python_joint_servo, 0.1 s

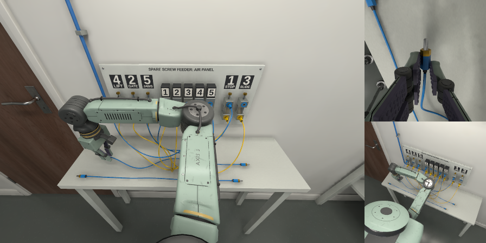R joints 13 100 -84 105 96 -93 18, 617 319 84, 11 1 -99, 96 -26 10, 12. Torso joints 594. Base. Head 0 38. Camera 242 0 556, 79 0 -61, 0 -100 0
arm.servo_j([0.221, 1.753, -1.463, 1.837, 1.669, -1.625, 0.315])
arm.gripper.move(0.012)
torso.move(0.594)
base.move(0.000, 0.000, 0.000)
head.move(0.000, 0.661)

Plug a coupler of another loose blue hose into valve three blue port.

arm.servo_j([0.335, 1.822, -1.364, 1.929, 1.791, -1.688, 0.498])
arm.gripper.move(0.000)
